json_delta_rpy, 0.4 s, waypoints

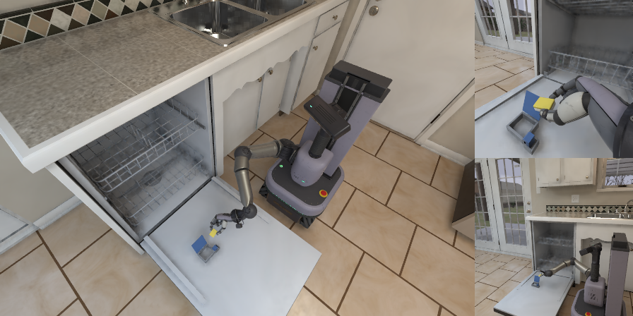R 656 -159 302, 72 3 -69, 14 -98 10, 13, tips 13 21 104, 13 56 105, 5 37 56, -9 35 49. Camera 909 140 1361, -49 -38 -78, -65 76 4

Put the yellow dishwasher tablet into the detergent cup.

{"arm": {"position": {"x": 46.2, "y": 10.3, "z": -42.1}, "rotation": {"roll": -4.1, "pitch": 7.8, "yaw": -0.3}, "grip": 0.00, "thumb": {"thumb_x": 0.3, "thumb_y": 5.4, "thumb_z": -1.0}, "index": {"index_x": 0.5, "index_y": -4.4, "index_z": -0.9}, "middle": {"middle_x": 0.0, "middle_y": 0.1, "middle_z": 0.3}, "ring": {"ring_x": 0.0, "ring_y": 0.0, "ring_z": -0.4}}}
